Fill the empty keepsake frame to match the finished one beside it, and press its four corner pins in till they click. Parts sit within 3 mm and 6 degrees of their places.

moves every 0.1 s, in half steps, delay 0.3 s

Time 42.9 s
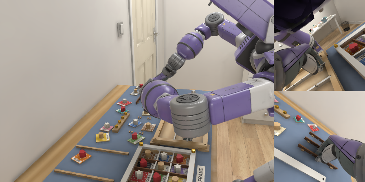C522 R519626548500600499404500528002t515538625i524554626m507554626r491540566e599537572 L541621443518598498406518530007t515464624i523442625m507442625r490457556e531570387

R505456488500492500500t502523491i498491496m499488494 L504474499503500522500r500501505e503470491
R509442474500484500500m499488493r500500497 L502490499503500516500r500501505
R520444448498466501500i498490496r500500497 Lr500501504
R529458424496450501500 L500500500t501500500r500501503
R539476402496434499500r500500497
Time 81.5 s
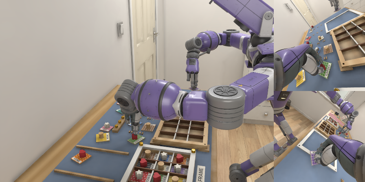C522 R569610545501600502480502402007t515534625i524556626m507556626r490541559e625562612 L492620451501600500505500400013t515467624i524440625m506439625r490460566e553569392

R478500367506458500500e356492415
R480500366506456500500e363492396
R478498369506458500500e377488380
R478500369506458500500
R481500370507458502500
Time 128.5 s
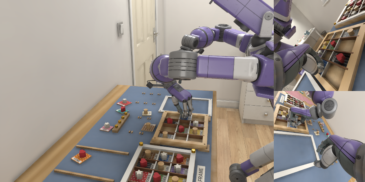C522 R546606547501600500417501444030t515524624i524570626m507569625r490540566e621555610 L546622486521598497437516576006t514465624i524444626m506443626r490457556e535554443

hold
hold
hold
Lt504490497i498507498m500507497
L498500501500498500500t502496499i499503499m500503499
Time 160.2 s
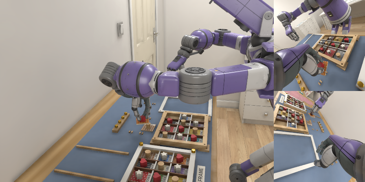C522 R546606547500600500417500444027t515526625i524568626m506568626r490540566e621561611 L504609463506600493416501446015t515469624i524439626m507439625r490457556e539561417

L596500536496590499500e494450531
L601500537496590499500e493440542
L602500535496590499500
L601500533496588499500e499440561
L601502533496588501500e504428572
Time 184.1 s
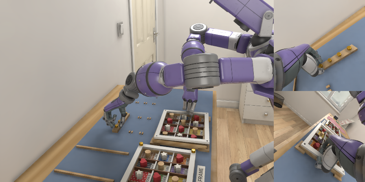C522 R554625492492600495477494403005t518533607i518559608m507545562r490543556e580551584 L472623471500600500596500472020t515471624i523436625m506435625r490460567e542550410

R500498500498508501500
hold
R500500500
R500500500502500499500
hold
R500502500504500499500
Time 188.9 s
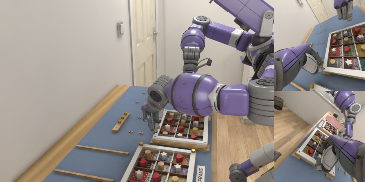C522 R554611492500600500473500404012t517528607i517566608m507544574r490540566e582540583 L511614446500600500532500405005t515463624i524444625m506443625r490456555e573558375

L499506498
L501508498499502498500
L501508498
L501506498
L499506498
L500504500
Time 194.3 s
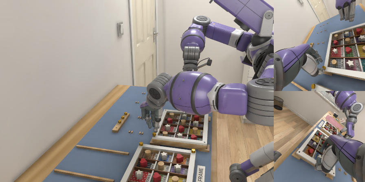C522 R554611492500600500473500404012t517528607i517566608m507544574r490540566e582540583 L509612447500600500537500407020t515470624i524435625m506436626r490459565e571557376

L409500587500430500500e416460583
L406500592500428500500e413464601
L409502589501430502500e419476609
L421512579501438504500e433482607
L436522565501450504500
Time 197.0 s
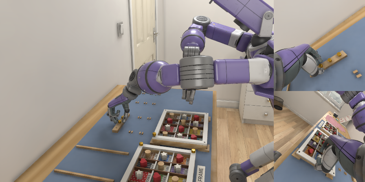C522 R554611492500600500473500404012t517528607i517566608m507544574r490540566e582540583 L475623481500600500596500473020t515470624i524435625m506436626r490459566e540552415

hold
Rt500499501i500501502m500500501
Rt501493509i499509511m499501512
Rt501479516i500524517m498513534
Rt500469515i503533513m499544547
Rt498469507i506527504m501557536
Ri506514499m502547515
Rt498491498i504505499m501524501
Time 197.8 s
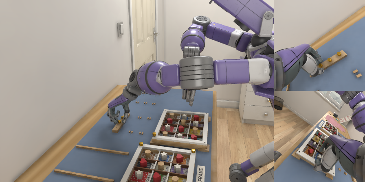C522 R554611492500600500473500404038t518514620i517584623m505549600r490540566e582540583 L475623481500600500596500473020t515470624i524435625m506436626r490459566e540552415

Ri502502500
Rm500503500
Rt499499500
Rt499511502i500492501m500494500 Lt500496500i500505500m500506500
Rt500517502i500488501m500488500
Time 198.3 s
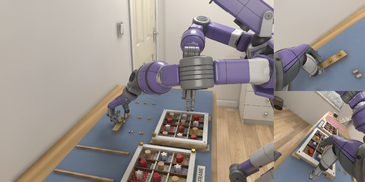C522 R554611492500600500473500404096t516489623i524606624m506606625r490540566e582540583 L475623481500600500596500473020t515470624i524435625m506436626r490459566e540552415

Rt500516501i500488500m500488500 Lt500496500i500505500m500506500
Rt500511500i500489500m500488500 Lt500497500i500505500m500506500
Rt500511500i500488500m500488500 Lt500497500i500505500m500506500
Rt500513500i500488500m500488500 Lt500501500i500505500m500501499
Rt500512500i500488500m500488500 Lt500499500i500503500m500502499
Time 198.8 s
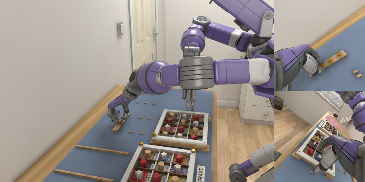C522 R554611492500600500473500404074t515505625i524592625m506594625r490540566e582540583 L475623481500600500596500473010t515466624i524441625m506442626r490459566e540552415

Rt500510500i500488500m500488500 Lt500494498i499502499m500504498
Rt500509500i500488500m500488500 L500500500t501488497i498504498m499507498r500500497
Rt500509500i500489500m500488500
Rt500503500i500495500m500495500 L500498500i499505498r500500497
Rt500504500i500497500m500495500 L500492500r500500497
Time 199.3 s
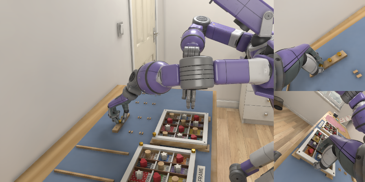C522 R554611492500600500473500404038t515521625i524573625m506575625r490540566e582540583 L475623481500600500596500473007t515466624i524444626m507445626r490459566e540552415

R494500502500504500500t500504499i500497499m500498499r500500499 L500486500
R482500501500510500500t500502500i500499500m500498500r500499500 L500480500r500500497
R461500503500524500500r500499500 L500476500
R435502506500540500500r500500501 L500474500t500490497r500499497
R409502510500556500500r500501500e486482473 L505466496500504500500
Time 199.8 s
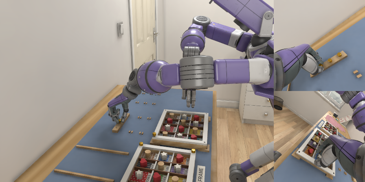C522 R553611492500600500471500404020t515529624i524564625m506565625r490540566e582540582 L475622481500600500596500473005t516465624i524444625m506446626r490459561e540551414

R389502514500570500500e479484464 L516454489500508500500
R377500513501576502500e473492456 L533450478500516500500r499499498
R374500512501578502500e466504449 L560464462499528498500
R372502512501580502500e464506440 L585482448499540498500
R374500512501578502500e460512428 L602492437502548499500t500488496i499506498m500506497r500499500
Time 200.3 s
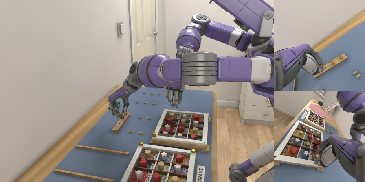C522 R533611494500600500433500426021t515529625i524564626m506565625r490540566e577537575 L477612479500600500595500469005t516465624i524444625m506446626r490458557e543547409

R373502514501580502500e459518418 L615500429502554499500t500487496i498507498
R375500514501578502500e460524407 L617500428501556498500t500486495i498507497m500507496
R385506513501572502500e464536404 L617500430499556498500
R403518510501562502500e467562414 L617502430499556498500
R429528506501546502500e475570430 L619502428499556498500
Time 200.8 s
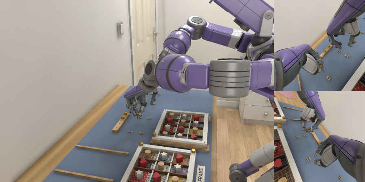C522 R500611498500600500401500486021t515529625i524564626m506565625r490541566e568541556 L501609465499600500576501436005t515465624i524444626m506446626r490457556e562551384

R459532504501526502500e485560456 L615500431499556498500
R480526504501512502500e492544479 L617500430499556498500
R494514502 L617500430499556498500
R498504501501502502500 L608504435499552498500
L592514444499546498500e581544491
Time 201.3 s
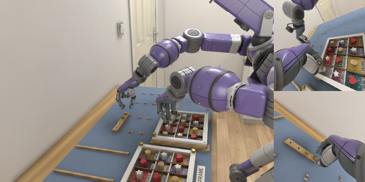C522 R481617500500600500404500527021t515529625i524564626m506565625r490541566e562555541 L530609447499600500537500407005t515464624i523444625m506446625r490457556e589564367

L567524458499534496500e561536495
L540528474499520496500e535522500
L519524486
L507512496499504498500
hold
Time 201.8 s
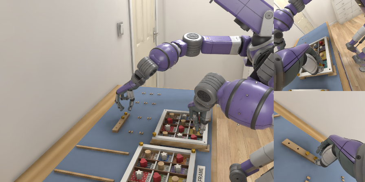C522 R481618500499600500404499528021t515529625i524564626m506565625r490541566e562556541 L553612433499600501501501400005t515464624i523444625m506446625r490457556e608574365

hold
hold
L498502501
R500504500499500498500 L499506502500498500500
R500506500501500498500 L501510504
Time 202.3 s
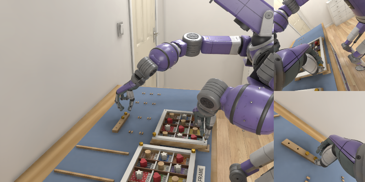C522 R481618500499600500404499528021t515529625i524564626m506565625r490541566e562556541 L555614432500600500498500400005t515464624i523444625m506446625r490457556e609574365

R500510500e500518500 L501510504498498501500
R500510500e501518504
R501512502e502516506 L500504500
R501510502e499518502 L500504500
R500510500e501516502 L500504500
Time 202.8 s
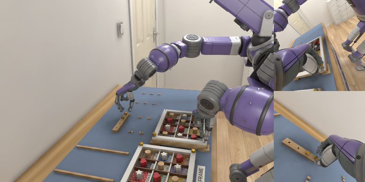C522 R481619500500600500404500528021t515529625i524564626m506565625r490541566e562559541 L555616433500600499499499400005t515464624i523444625m506446625r490457556e609574365

R500512500e501516502 L500504500
R500510500e501516502 L499504498t499487495m500506497
R500510500e500516500 L499506498
R500506500e503510503 L500506500
L500506500
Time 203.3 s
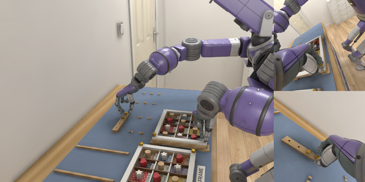C522 R481622500500600500404500528021t515529625i524564626m506565625r490541566e562563542 L555617433500600499499499400005t515465624i523444625m506446625r490457556e609574365

L500508500
L500508500
L500500500
hold
hold
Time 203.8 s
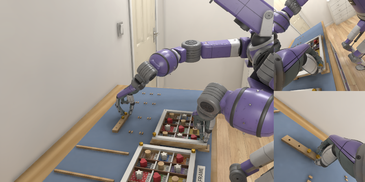C522 R481623500500600500404500528021t515529625i524564626m506565625r490541566e562564542 L554618433500600499499499400005t514465624i523444625m507445625r490457556e609574365

hold
hold
hold
Lt501484495i499507498m499508497
L502504499502500499500t502476490i498512495m499512494
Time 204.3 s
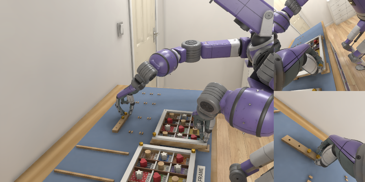C522 R481623500500600500404500528021t515529625i524564626m506565625r490541566e562564542 L554617433500600499499499400005t514465624i523444625m507445625r490457556e609574365

L502508499t503474489i497513495m499513493
L502512499m498514493
L500514500
L500518500i497514494
L500516500i497516493m502507496
L501518502i497518492m502500500
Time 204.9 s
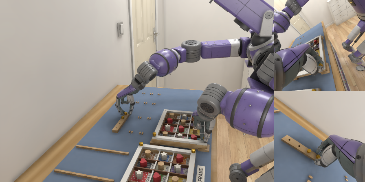C522 R481623500500600500404500528021t515529625i524564626m506565625r490541566e562564542 L555618433500600500499500400002t515463623i523444625m505447625r490457556e610574365

L501522502
L500500500t503476490i496514494m500506496
L502500499
hold
hold
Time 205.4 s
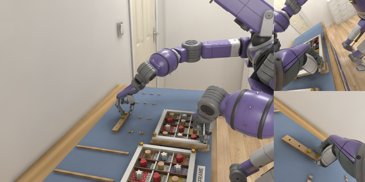C522 R481623500500600500404500528021t515529625i524564626m506565625r490541566e562564542 L554619433500600501499501400000t514462623i527445625m506453622r490457556e610574365

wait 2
L500500500
Lt501477490
Li494517493
hold
Rt500504500i500497500m500497500 Lt500483493i496513495m498505497
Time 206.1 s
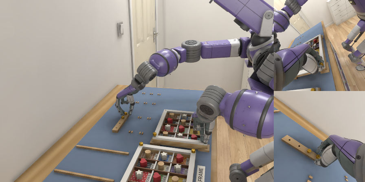C522 R481623500500600500404500528021t515529625i524564626m506565625r490541566e562564542 L554619433500600500499500400000t516461623i526442626m508452623r490457556e609574365

Rt500506500i500495500m500495500 L502500501t500494498i500505498m499501499
R498502501t500506500i500494500m500495500e499510498 Lt500501500i501500500m501499500
Rt500506500i500494500m500495500e500514500 Li501499500m501498501
R500502500t500506500i500494500m500495500 Lt500501500i500498500m501497501
Rt500501500i500494500m500494500 L502500501t500502500i500498500m501496501
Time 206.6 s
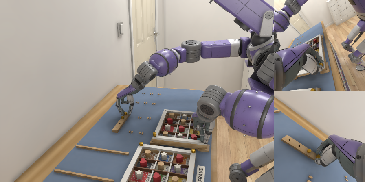C522 R481623500500600501404500528011t515534625i524560626m506560625r490541566e562565541 L554619433500600500499500400001t516463623i526441626m507453622r490457556e610574365

Rt500505498i499498499m500498499 L502496501t500505500i500495500m502490501r500501501
Rt501512496i499496498m500497497r500500498 L502490501t499509500i499495499m502482502r500501505
R500500500t502518493i498495497m500495496r500500497 L502482501t499506501i498497500m500480503r501503507
R500494500t502516494r500500497e500506500 L500474500t499502501i498500500m498486503r500502507
R500488500i498493497m499492497r500500497e501508502 L500472500i499501500m498498501r500501505
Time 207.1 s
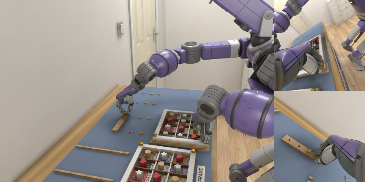C522 R481623500500600500404500528006t515536625i524556626m506558626r490541566e562566542 L555618433500600500499500400014t516469623i526436626m508444623r490458558e610574365

R500484500t501514495i498492497r500500497e501504502 L498478501t500499500m499503500
R500480500r500500497e501498502 L498486501m500504500
R499474498r500500497 L488492508500494500500r500500501
R502470499500498500500 L475498520500488500500m500501500
R513458500500492500500i499492497r500501497 L451500537500476500500
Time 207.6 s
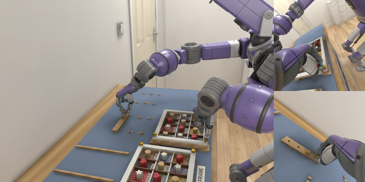C522 R481620500500600500404500528005t515538624i523557625m505558625r490541560e562567542 L555613433500600500499500400020t515471624i524436626m507434625r490460565e609573365

R528450502500484500500 L428500554500466500500
R552456501500468500500 L408500571500454500500
R578476502500454500500r500501499 L396502580500448500500
R603490503499440498500e534496611 L389502584501446502500
R616498504499430498500e542500609 L388500587501446502500
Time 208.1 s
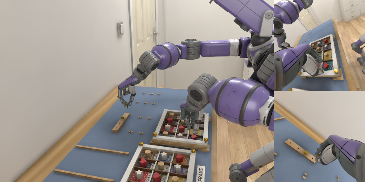C522 R486610500500600501401500517004t515538624i524556625m505558626r490542557e563562551 L541612443501600500523500403020t515471624i524436626m507435625r490460566e594566366

R621500502499426498500e548504601 L387500585501444502500e385444571
R619504501499428498500e548510586 L387500585501444502500
R604512501499438498500e542512567 L385498586499444502500
R582520501499450498500 L387500585499444502500
R554528501499468496500 L387500585501444502500
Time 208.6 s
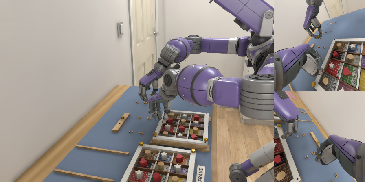C522 R514608500499600501408499460004t515538624i524556625m505558626r490542556e574563576 L512613465501600500565499424020t515471624i524436626m507435625r490460566e564552382

R529526500499482498500 L391502582501446504500
R512518499 L404512572501452502500e439498614
R502508499499498498500 L425524555499462502500e457504596
L451528533499476502500
L474528518499486502500
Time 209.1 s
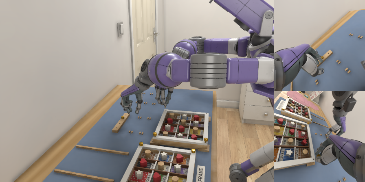C522 R527614500499600501422500437004t515538624i524556625m505558626r490542556e579567583 L486614486502600500592498461020t515471624i524436626m507435625r490460566e542548411

Rt501513496m500491496r500501500 L489516505501494502500
hold
hold
L500502500
hold
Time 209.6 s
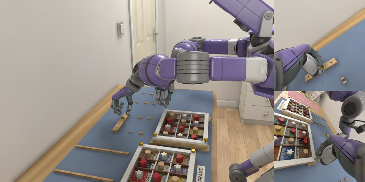C522 R527614500500600500422500437004t515537624i524555625m505557625r490543556e579567583 L479618491501600500596499472020t515471624i524436626m507435625r490460566e539550420

R502504499 L498502499
R504508499 L497502497501500502500
R504510499501498502500 L497504497
R500508500 L499508498
R498506501500500500500 L498510501
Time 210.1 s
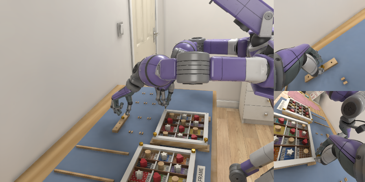C522 R527615500500600500422500437004t515537624i524555625m505557625r490543556e579567583 L478619490500600500596500472020t515471624i524436626m507435625r490460566e539550420

L500512500
R500504500 L500512500
R502504499 L500512500
R502506499 L500512500
R500506500 L500510500
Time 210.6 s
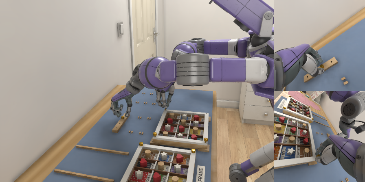C522 R527616500500600500422500437004t515537624i524555625m505557625r490543556e579568583 L478621490500600500596500472020t515471624i524436626m507435625r490460566e538552420

R500506500 L500508500
R500506500
R500508500
R500508500
R500500500
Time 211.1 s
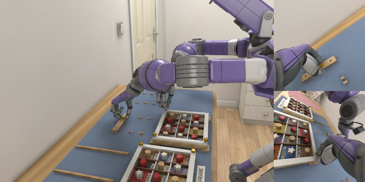C522 R527617500499600500422500437004t515537624i524555625m505557625r490543556e579569583 L478624490500600500596500472020t515471624i524436626m507435625r490460566e538553420

R500498500
hold
hold
hold
hold
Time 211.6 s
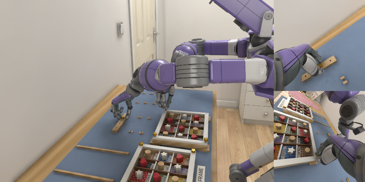C522 R527617500500600500422500437004t515537624i524555625m505557625r490543556e579569583 L478624490500600500596500472020t515471624i524436626m507435625r490460566e538553420

R500502500t501521492i498491497m500489494
R500506500t502527488i497488495m500486492
R500510500t503527488i497487495
R500514500t503527488
R500516500
R501520502
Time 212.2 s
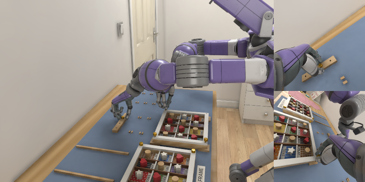C522 R527617500499600500422500437003t515538624i524555625m506557625r490543556e579569583 L478623490500600500596500472020t515471624i524436626m507435625r490460566e538553420

R498518501
R500520500
R500524500
R499526502
R498500501500500500500t503529487m498487494
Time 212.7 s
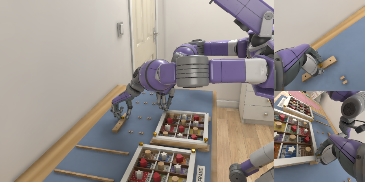C522 R527619500499600500422499437003t515538624i525554625m507557625r490543556e579571583 L478623490500600500596500472020t515471624i524436626m507435625r490460566e538553420

hold
R498502501
hold
hold
hold
